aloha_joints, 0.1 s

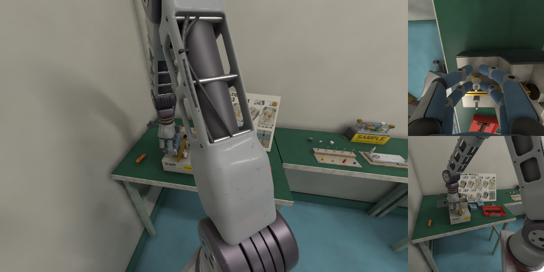R joints 24 28 115 2 38 35, 731 -195 906, -1 2 -100, 49 -87 -3, 9, tips 18 -13 147, 18 12 147, -18 13 147, -18 -13 147. Torso joints 403. Base. Head -50 37. Camera 270 123 1388, 51 -62 -60, -77 -64 0
[0.421, 0.496, 2.010, 0.027, 0.656, 0.612, 0.07, 0.018, -0.013, 0.147, 0.018, 0.012, 0.147, -0.018, 0.013, 0.147, -0.018, -0.013, 0.147, 0.403, 0.000, 0.000, 0.000, -0.881, 0.642]

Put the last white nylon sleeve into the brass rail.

[0.421, 0.505, 2.013, 0.027, 0.644, 0.612, 0.07, 0.018, -0.012, 0.147, 0.018, 0.012, 0.147, -0.018, 0.002, 0.143, -0.018, -0.003, 0.142, 0.403, 0.000, 0.000, 0.000, -0.880, 0.642]
